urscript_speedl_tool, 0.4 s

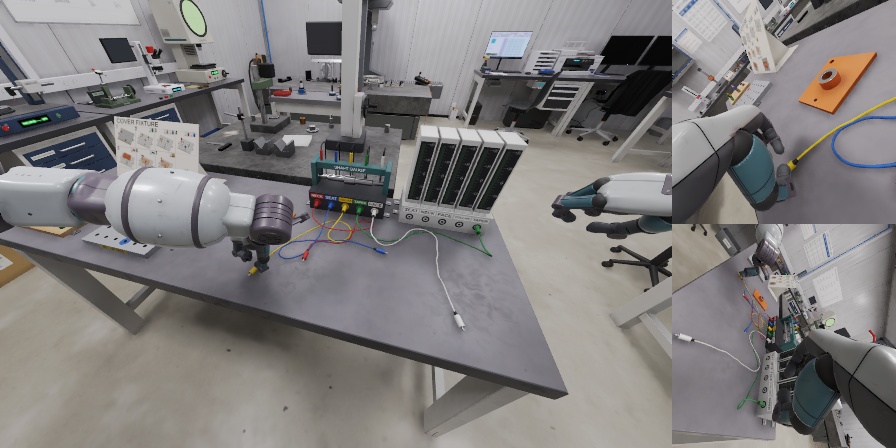R 465 278 329, 13 85 51, -85 -18 50, 10, tips 25 37 134, 26 80 135, 9 54 93. L -240 507 413, -14 98 -11, 80 5 -60, 9, tips 25 -37 133, 26 -79 135, 9 -55 93. Base. Camera 534, 0 65 76, 100 0 0

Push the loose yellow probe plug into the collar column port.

speedl(in_tool([0.000, 0.000, 0.000, 0.00, 0.00, 0.00]), a=5) # right
rq_move(234) # right
set_thumb([0.000, 0.000, 0.000]) # right
set_index([0.000, 0.000, 0.000]) # right
set_middle([0.000, 0.000, 0.000]) # right
speedl(in_tool([0.014, 0.002, 0.057, 0.00, 0.00, 0.02]), a=5) # left
rq_move(236) # left
set_thumb([0.000, 0.000, 0.000]) # left
set_index([0.000, 0.000, 0.000]) # left
set_middle([0.000, 0.000, 0.000]) # left
set_base([0.000, 0.000, 0.000])
